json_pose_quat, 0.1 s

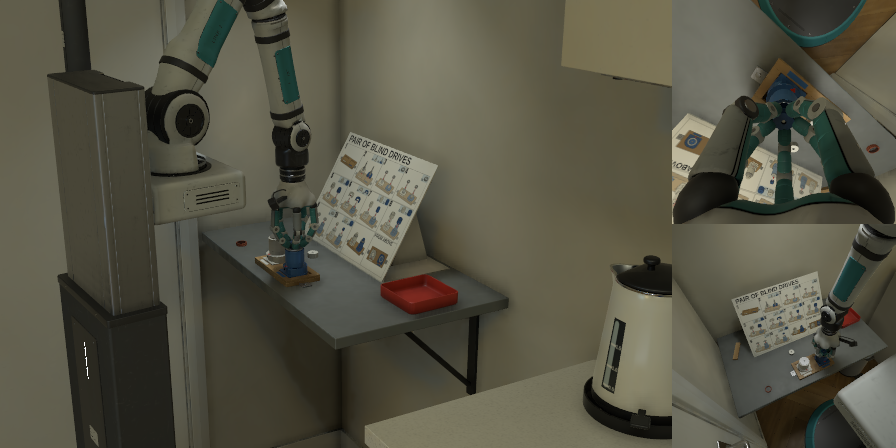R 371 54 94, 0 0 -100, 38 93 0, 21, tips 0 -18 146, 17 -5 146, 11 14 146, -11 16 147, -18 -5 147. Base. Camera -678 -1673 792, 53 79 -31, 83 -56 -1
{"arm": {"position": [0.371, 0.054, 0.094], "rotation": [0.000, -0.192, -0.981, 0.002], "gripper": 0.021, "thumb": [0.000, -0.018, 0.146], "index": [0.017, -0.005, 0.146], "middle": [0.011, 0.014, 0.146], "ring": [-0.011, 0.016, 0.147], "little": [-0.018, -0.005, 0.147]}, "base": [0.000, 0.000, 0.000]}

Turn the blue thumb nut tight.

{"arm": {"rotation": [-0.001, -0.408, -0.913, -0.001], "gripper": 0.006, "thumb": [0.000, -0.005, 0.139], "index": [0.001, 0.001, 0.136], "middle": [0.001, 0.002, 0.137], "ring": [0.000, -0.001, 0.136], "little": [0.001, 0.000, 0.136]}}
